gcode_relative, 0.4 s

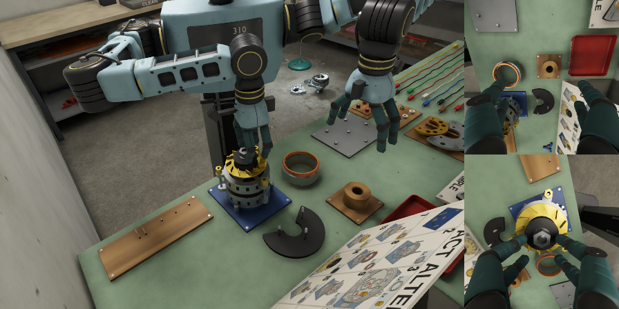R 382 20 167, 0 0 -100, -99 -17 0, 42, tips 19 -29 131, 19 29 131, -19 29 131, -19 -29 131. L 432 245 219, 0 0 -100, 87 48 0, 108, tips 19 62 131, 19 -62 132, -19 -62 132, -19 62 131. Base. Camera 917 -51 611, -76 3 -65, 11 99 -9

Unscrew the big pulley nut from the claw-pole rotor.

T1 G91 G1 X12.1 Y-5.7 Z-0.2 A-0.2 B-0.2 C-42.9 S25.8
T1 M100 (thumb) 0.0 10.0 -0.2
T1 M100 (index) 0.0 -9.6 -0.1
T1 M100 (middle) 0.0 -8.9 0.1
T1 M100 (ring) 0.0 8.8 0.1
T2 G91 G1 X0.0 Y0.0 Z0.0 A0.0 B0.0 C0.0 S108.6
